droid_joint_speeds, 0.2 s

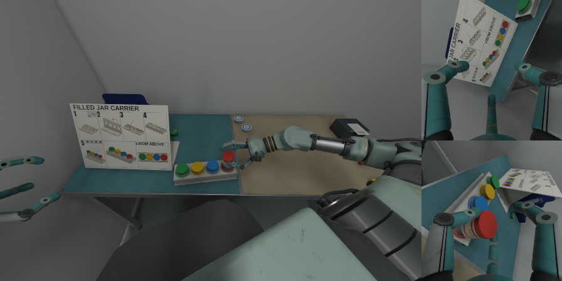R joints 1 80 -23 123 133 -33 2, 396 -246 121, 40 79 -46, 86 -16 48, 65, tips 0 -31 145, 44 25 147, -31 23 149. L joints 57 94 -51 137 102 -43 78, 418 285 267, 62 -53 -57, -78 -47 -41, 90, tips 0 53 147, 46 -27 146, -46 -27 147. Torso joints 348. Base. Head -24 46. Camera 97 -33 584, 63 -28 -72, -41 -91 0

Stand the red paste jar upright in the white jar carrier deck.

[-0.51, -0.11, 0.27, 0.00, 0.28, 0.28, -0.90, 0.65, 0.000, 0.000, 0.000, 0.000, 0.000, 0.000, 0.000, 0.000, 0.000, 0.01, 0.00, 0.01, -0.01, 0.02, -0.02, 0.00, 0.37, 0.000, 0.000, 0.000, 0.000, 0.000, 0.000, 0.000, 0.000, 0.000, -0.005, 0.000, 0.000, 0.00, 0.00, 0.00]
